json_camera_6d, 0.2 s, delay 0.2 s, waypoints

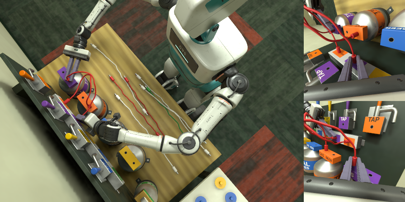R -428 -115 1186, -25 96 -12, -97 -25 6, 16. L -340 84 1092, -70 -17 69, 43 67 61, 16. Base. Camera 1354, 0 -23 -97
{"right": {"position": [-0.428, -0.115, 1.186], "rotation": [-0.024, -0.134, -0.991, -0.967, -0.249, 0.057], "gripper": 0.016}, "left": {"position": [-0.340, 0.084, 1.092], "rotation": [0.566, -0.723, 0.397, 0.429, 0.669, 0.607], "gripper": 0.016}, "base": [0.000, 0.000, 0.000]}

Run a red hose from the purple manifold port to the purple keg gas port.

{"right": {"position": [-0.424, -0.110, 1.225], "rotation": [-0.063, -0.057, -0.996, -0.965, -0.252, 0.075], "gripper": 0.000}, "left": {"position": [-0.360, 0.113, 1.081], "rotation": [0.497, -0.743, 0.449, 0.438, 0.661, 0.609], "gripper": 0.000}, "base": [0.000, 0.000, 0.000]}
